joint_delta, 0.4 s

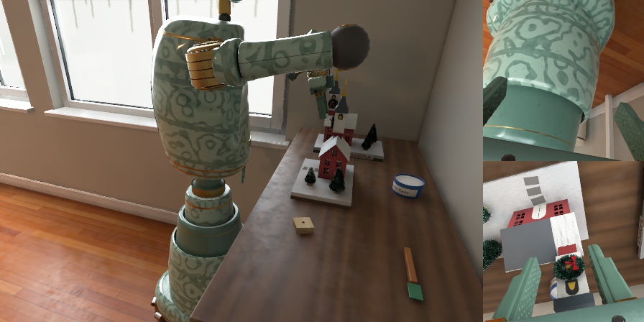R joints 107 13 -92 116 -132 112 -99, 388 -10 1053, 25 -6 -97, 25 97 1, 49. L joints -42 18 14 93 -136 78 -149, 45 292 626, -1 -58 -82, 100 0 -1, 110. Torso joints 340. Base. Camera 203 -1008 1323, -7 91 -41, 100 9 1

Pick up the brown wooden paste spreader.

R508529547554518577610500 B500500500
